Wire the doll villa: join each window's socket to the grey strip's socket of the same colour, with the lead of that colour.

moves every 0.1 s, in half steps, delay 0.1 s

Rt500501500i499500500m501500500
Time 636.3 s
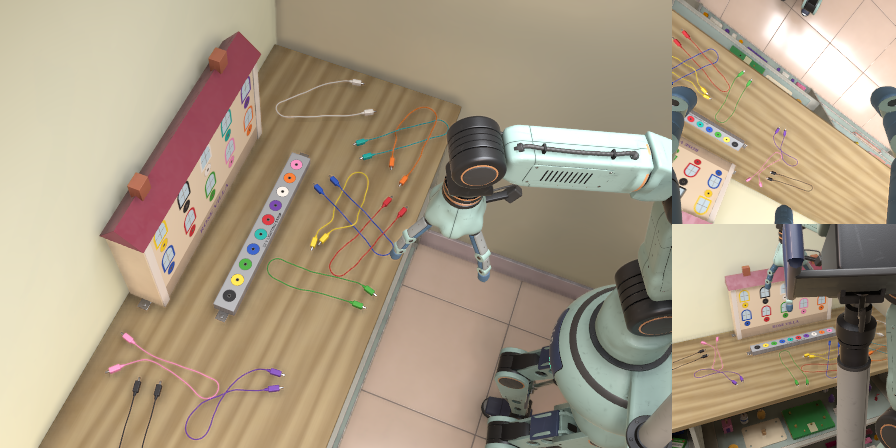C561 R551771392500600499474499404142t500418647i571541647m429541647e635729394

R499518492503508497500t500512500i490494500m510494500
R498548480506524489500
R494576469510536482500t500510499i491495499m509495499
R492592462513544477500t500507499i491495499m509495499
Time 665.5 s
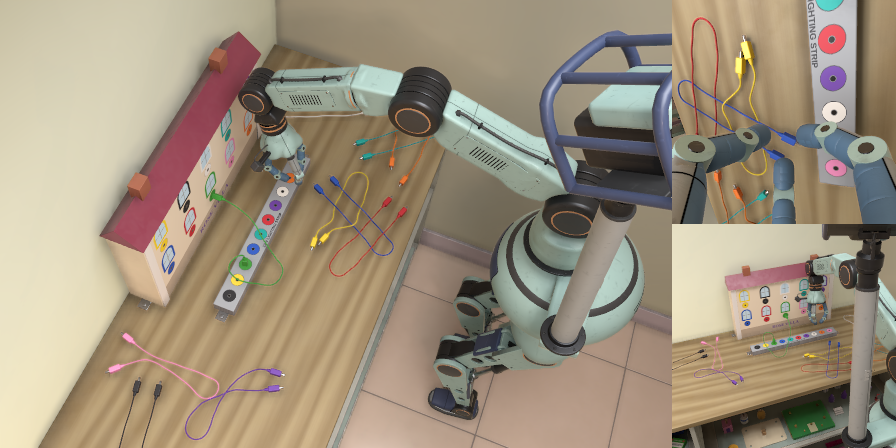C561 R489872490530594486445529578025t500479646i518510647m482510647e548784473

R524500509511432493500
R524500509510432490500
R525502510510432490500
R525502510510432490500
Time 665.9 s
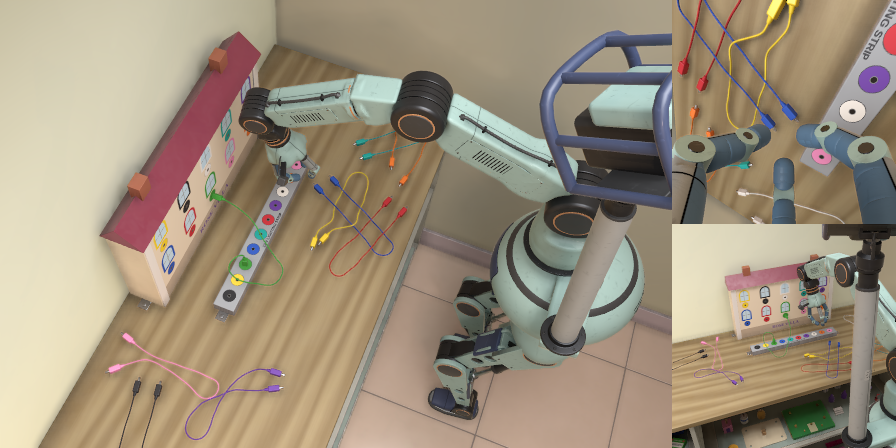C561 R495872493537593510415529544025t500479646i518510647m482510647e548779467

R525502510509432489500
R525502510507432488500
R525504510507432488500
R525506510509432486500
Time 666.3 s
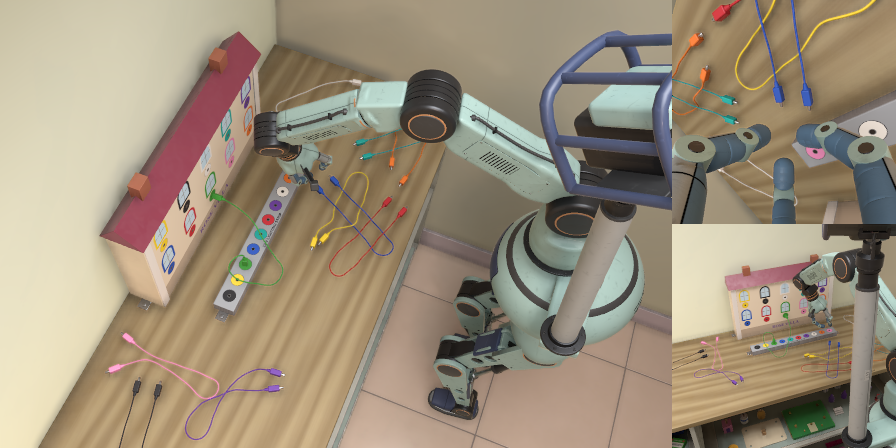C561 R500873496532588534406535499025t500479646i518510647m482510647e552771461

R525506510509434486500
R525506513507434485500
R525506513507434485500
R524510512507432485500
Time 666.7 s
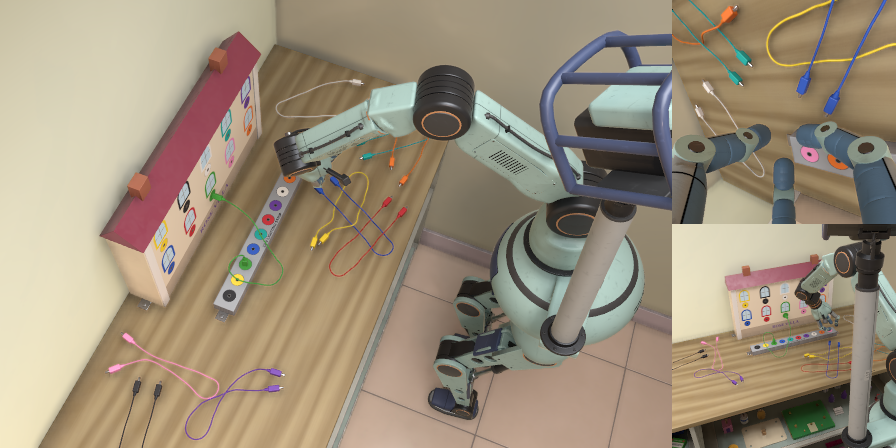C561 R505874500519583553422546457025t500479646i518510647m482510647e556764458

R524510512508434484500
R524510515508434484500
R524512515508434484500
R524514515508434484500
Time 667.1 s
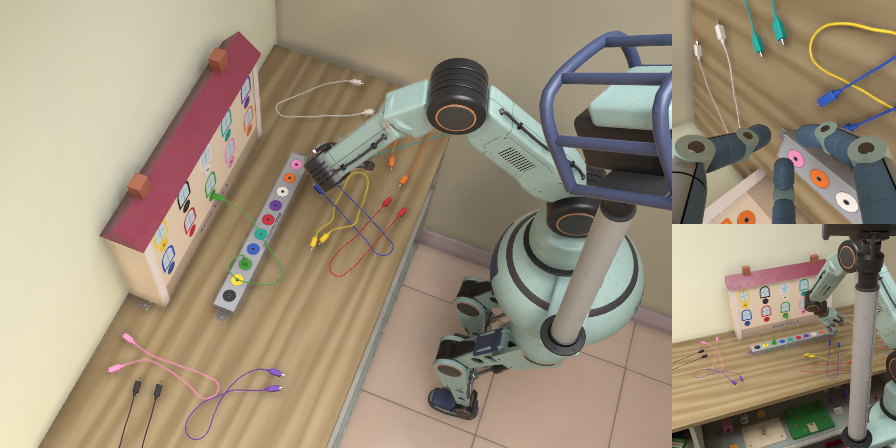C561 R510877503500578563458557429025t500479646i517510647m482510647e561758457

R521514515510434485500
R520518514511434483500
R520520514511434483500
R518520512510436485500
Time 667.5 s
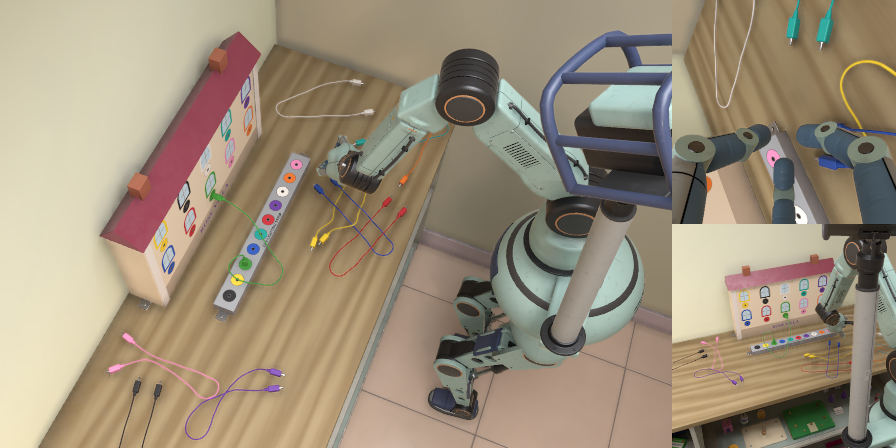C561 R513880506480575564498565424025t500479646i517510647m482510647e563756459

R515520510510440485500
R511520506509446486500
R506518505508456491500
R505518504505468494500
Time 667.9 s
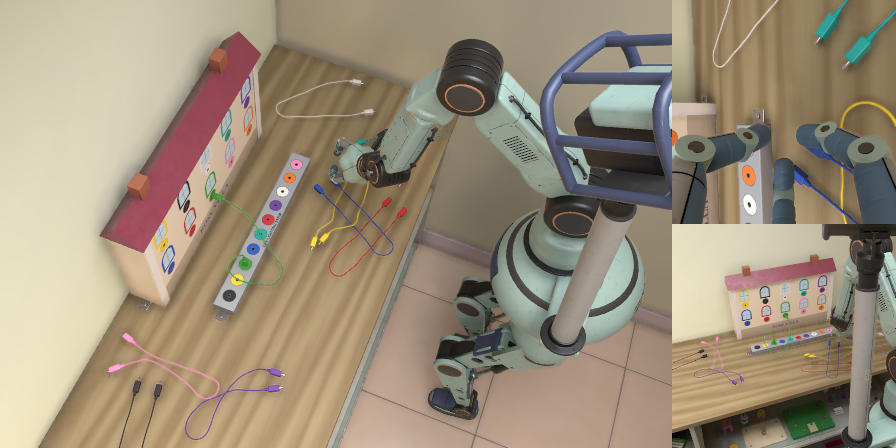C561 R516884508463573557535568435025t500479646i517510647m482510647e565756464

R503520503504476495500
R499514502
hold
hold
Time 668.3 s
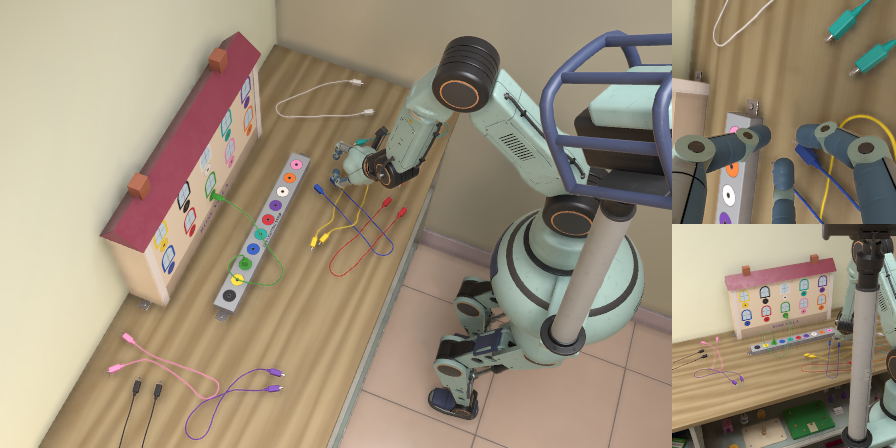C561 R516887508457573553546568443025t500479646i517510647m482510647e564758468

hold
R491518492
R480538484501502498500
R481544482
R490540484500502500500
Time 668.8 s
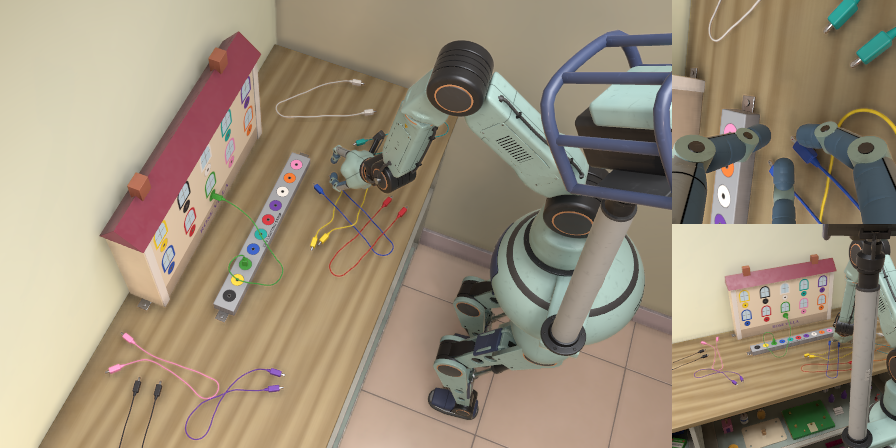C561 R514893506458573554546568443025t500479646i517510647m482510647e559764467

R498532490
R502526494
hold
R500504500
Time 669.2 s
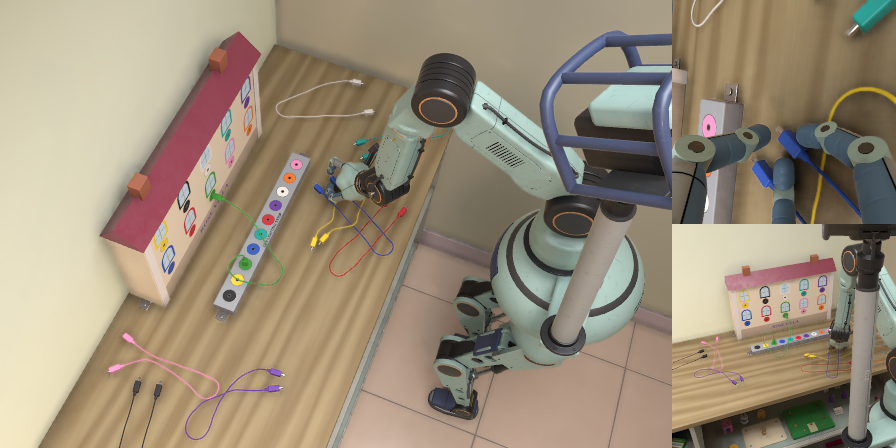C561 R513899504458573554545568442024t500479646i517509646m482509646e555768467

hold
Ri501502500
Rt500505500i496499500m504499500
R500504500t500510500
Rt500505500m504499500
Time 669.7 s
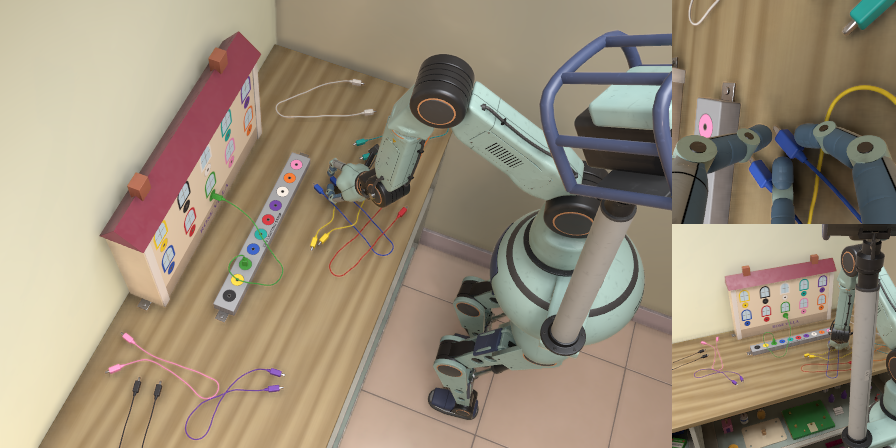C561 R513899504458573554545568442017t500484647i515507646m485507646e555768467

R500504503t500505500i496499500m504499500
Ri496499500
Ri499501501m501501501
R500498500t500504497i494498497m506498497
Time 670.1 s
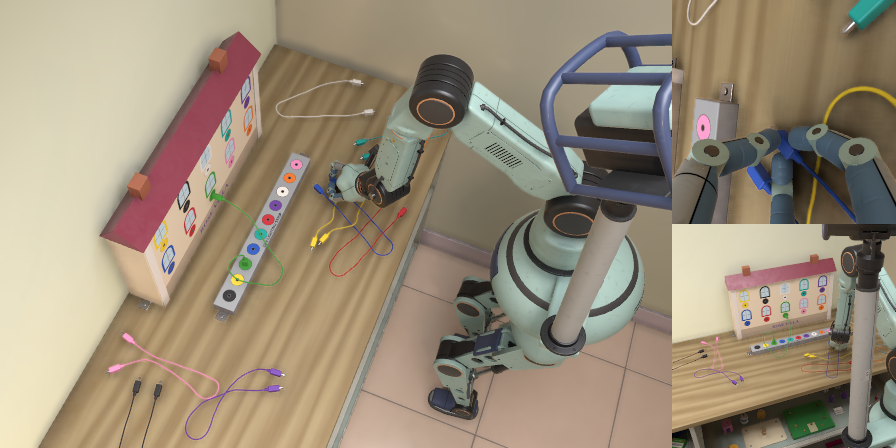C561 R513900504458573554545568442010t500488647i512505646m487506646e555769467

R500492500t500510494i487494492m514494492
R500484500t500512493i483492489m518492489
R500476500t500512493i480490487m520490487
R500474500t500513492i476489484m523489484
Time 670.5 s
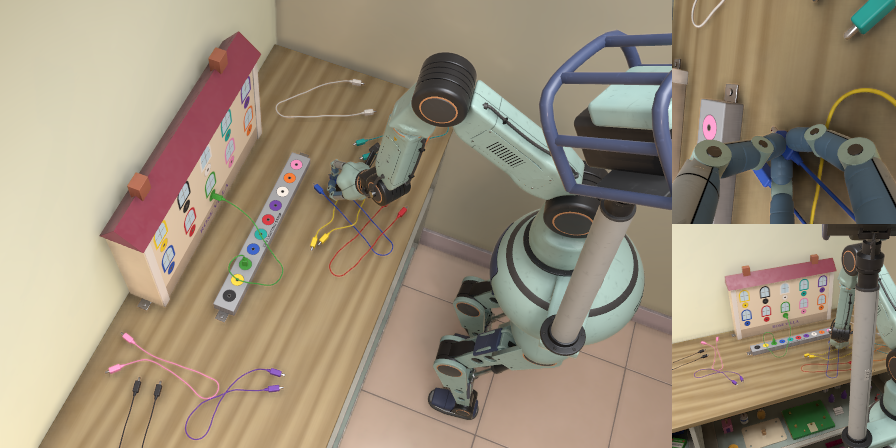C561 R513896504458573554545568442004t500494643i511504645m489504645e557766467

R500482500m524489484
Ri477490484m523490484
Ri477491484
Rm523491485
R498496499498502499500t500515491i474489481m527489481
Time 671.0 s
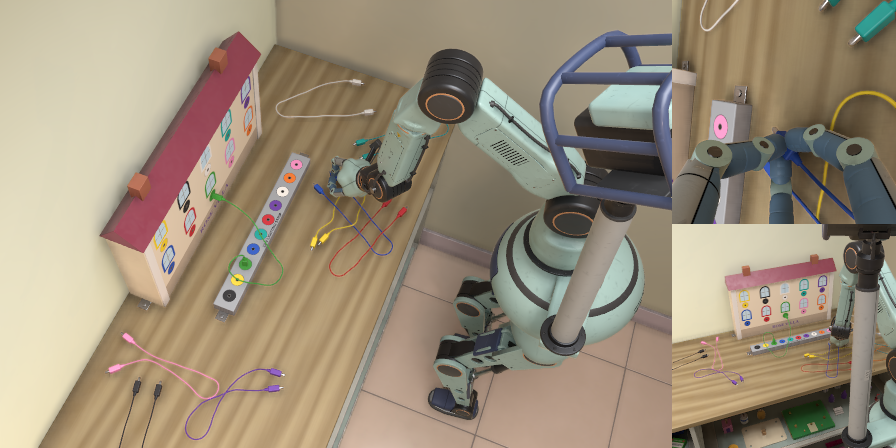C561 R513894504458573554545568442004t500494643i511503645m489504645e558764466

R494472495488508496500t500518487i469487475m531487475
R487448487475512493500t500519487i469486474m532486474
R484446479471514492500i468486474
R477456474472512493500
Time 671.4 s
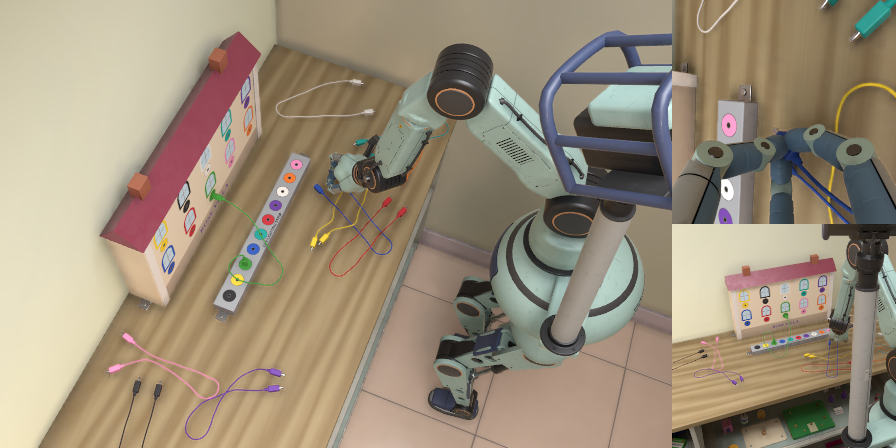C561 R512889503463579549544561434002t500495643i511503644m489504644e563758465

R477468474478508495500
R479476478483508496500
R482482480484508495500i468487474
R482484480484506495500
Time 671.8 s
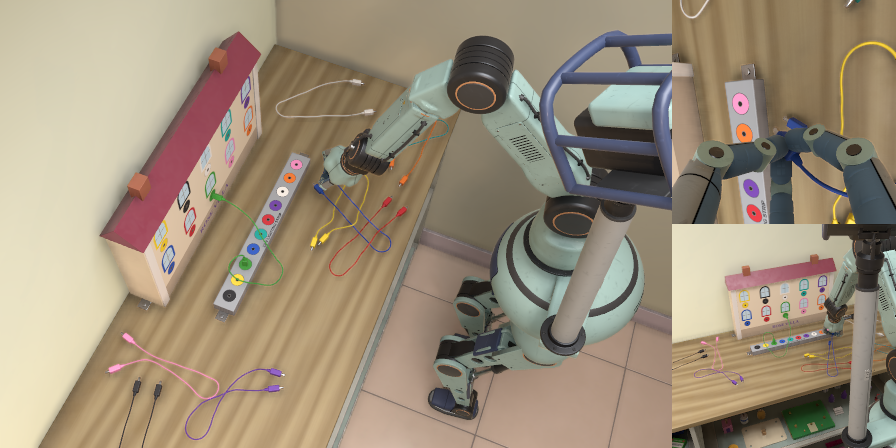C561 R507881497470588536540546421002t500495643i511503644m489504644e569751462

R484486482484506497500
R484486482484508497500
R479484478484508495500t500517488m532487474
R477484471479510494500
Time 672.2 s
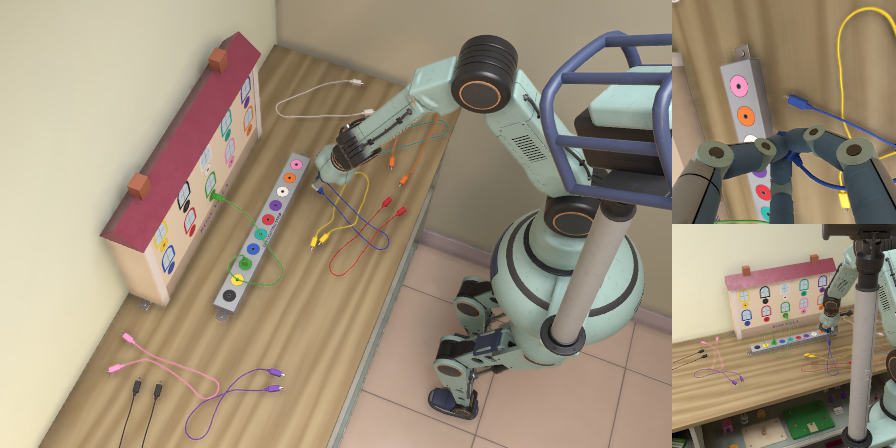C561 R504878492475593527537535414002t500495643i510504644m489504644e570750462

R469482462474512494500
R457480452466514491500
R444480436456520487500
R430484422446524487500
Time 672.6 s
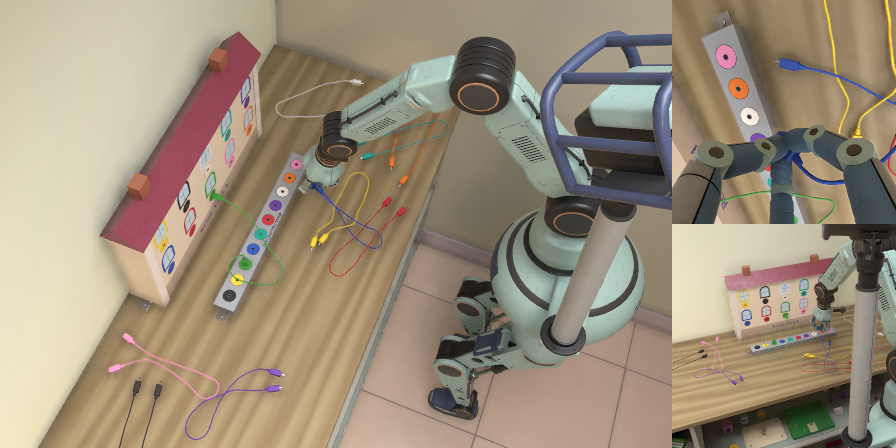C561 R498874484481597512531518407002t500495643i510504644m489504644e568752461

R421492417442526486500i467488473m533487473
R417504419440526485500
R419522429442524486500
R424538441446524487500
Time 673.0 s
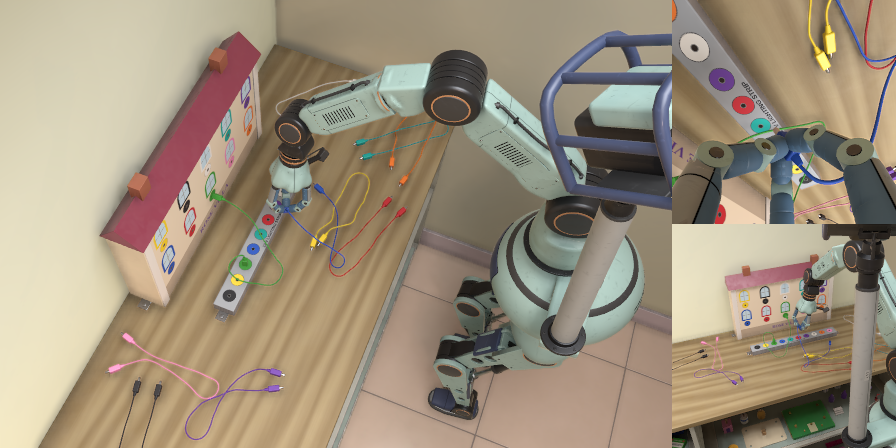C561 R482872466491596475514477404002t500495642i510504644m489504644e558764464

R438550462455522489500
R452556479462518490500
R469552493472514493500t500516489
R480544502483510496500
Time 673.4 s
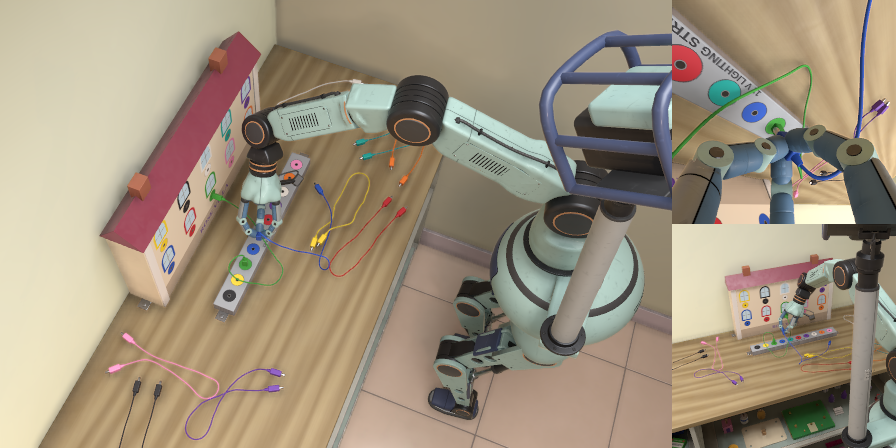C561 R467882455493582443495443418002t500495642i510504644m489504644e544791470

R492526504490506500500i467488472m534488472
hold
R500502500
Rt500515490i466488472
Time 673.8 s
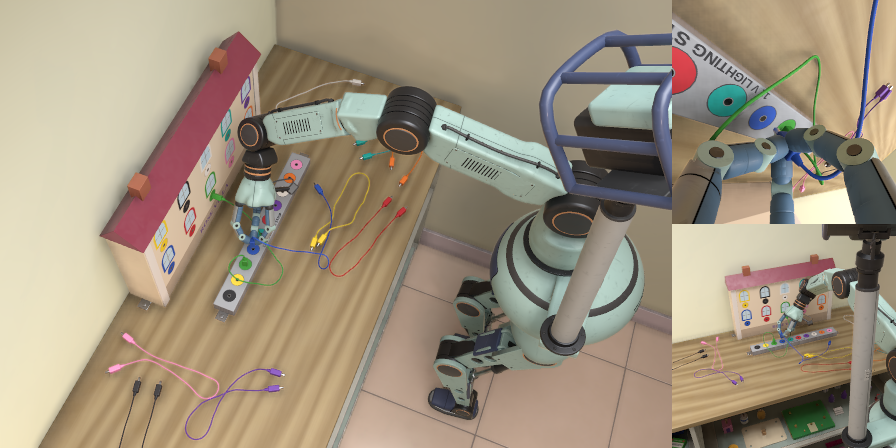C561 R465886455492578439492438422002t500495642i510504644m489504644e543796471

hold
hold
hold
hold
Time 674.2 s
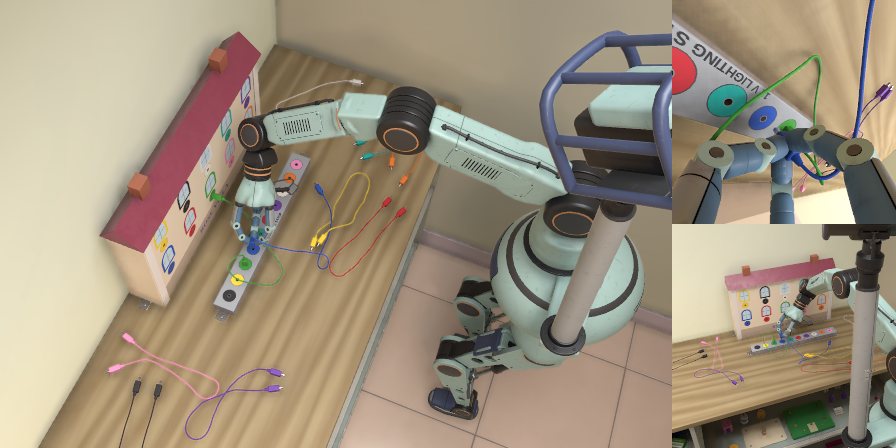C561 R465886455492579439492438422002t500495643i510504644m489504644e543796471

hold
R499506504504500498500i466488471m534488471
R499512507507500498500
R499512504t500514490m535488471
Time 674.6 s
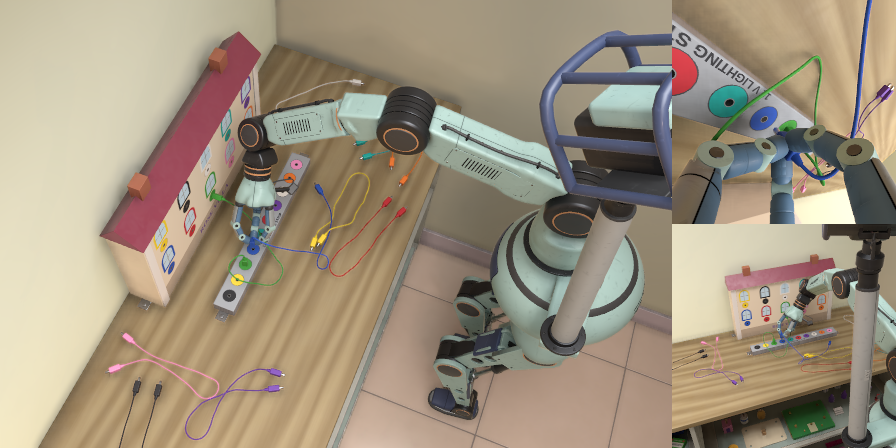C561 R465887456492579440492439421002t500495643i510504644m489504644e543796471

R500510503i465488471
R500510500t500514491
R500508500
R500506500
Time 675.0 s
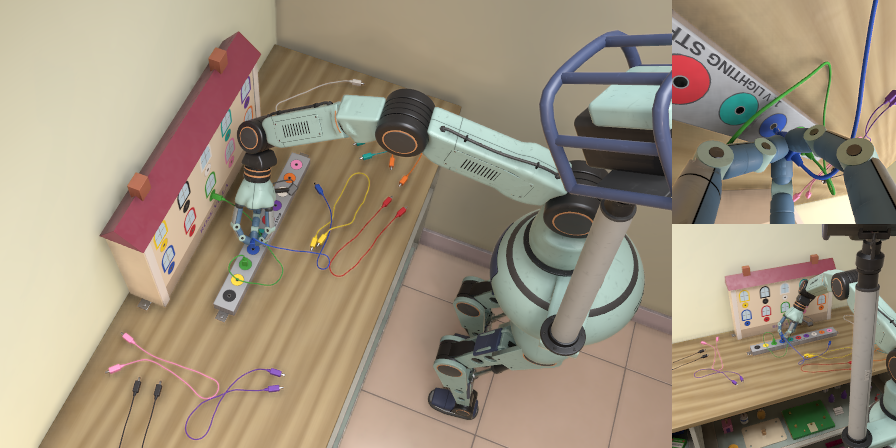C561 R465889456493580441491441420002t500495643i510504644m489504644e542798471

R500506500t500519486i469484474m531484474
R500508500
R498508499
R498510499
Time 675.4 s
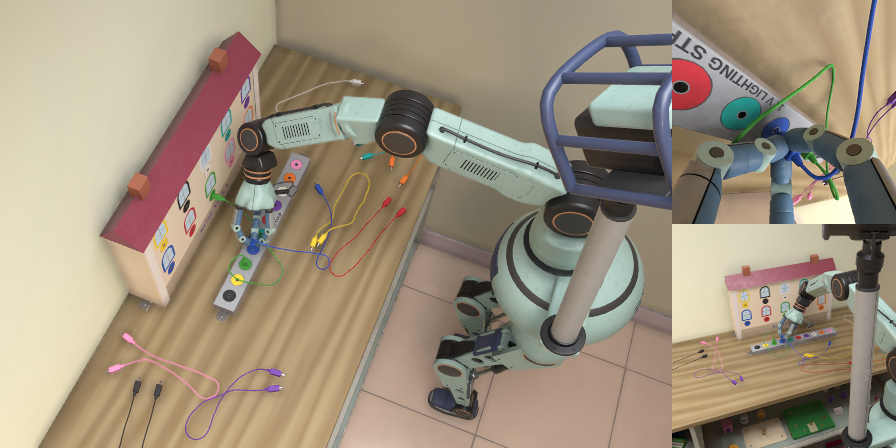C561 R465891456492580441492441420002t500496642i511503644m489503644e542799471

R500512500
R500516497
R500520497
R500522497
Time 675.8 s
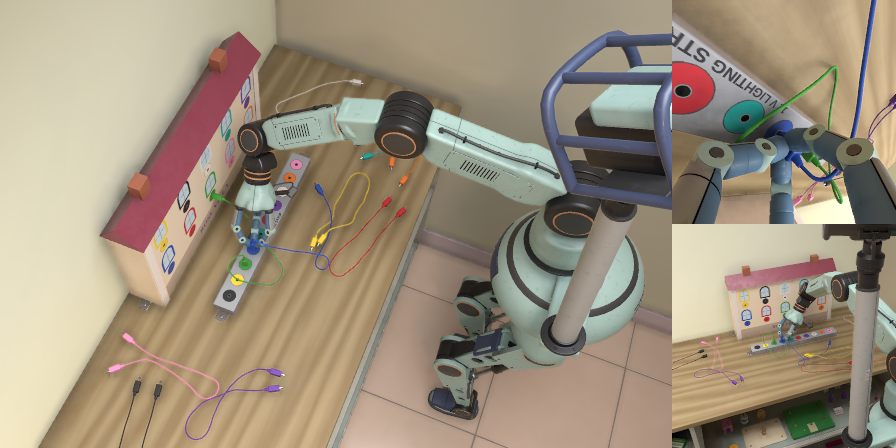C561 R465892456492580441492440420002t500496642i511503644m489504644e542800471

R500522497
hold
hold
R500510497t500517488m531484475
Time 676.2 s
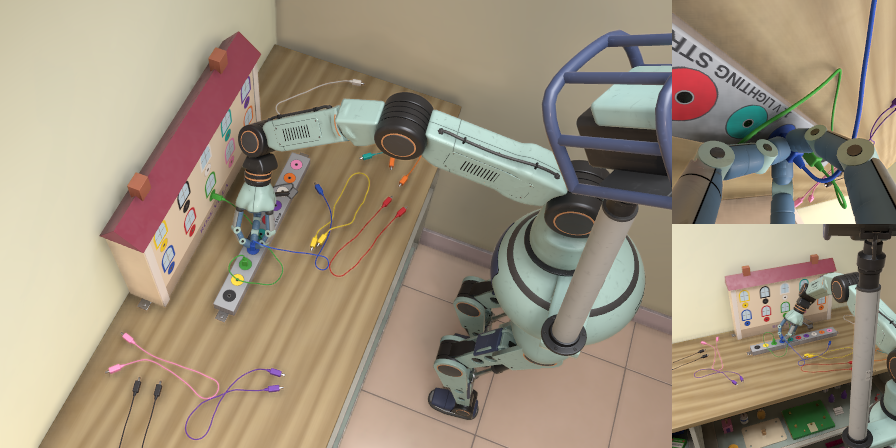C561 R465893457492580441492440420001t500497641i510504644m489505644e542801472

R500502500t500509493i477488483m523488483
R500498500t500495501i493498496m507498496
R500498500t500484505i506505502m495505502
Rt500484504i507507502m493507502
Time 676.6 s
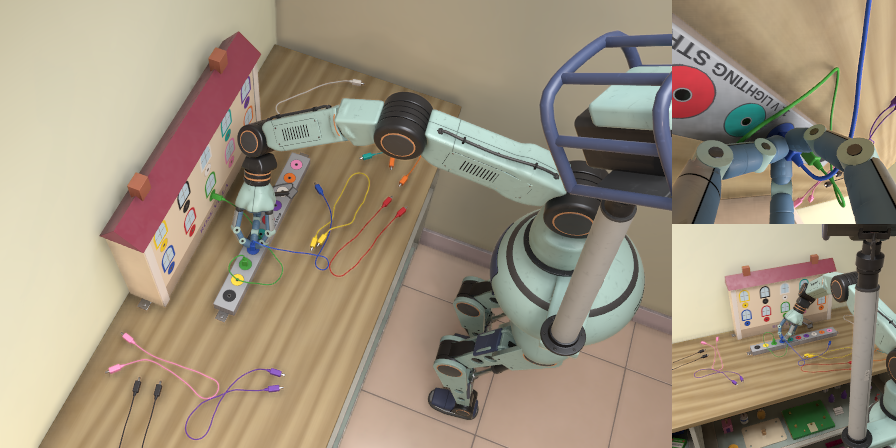C561 R465892456492580441492440420005t500493643i512504645m488504645e542800471

R500498500t500487503i507508502m493508502
R500496503t500492502i505504501m495505501
R501492506t500494502i501501500m499501500
R504478514t500494502
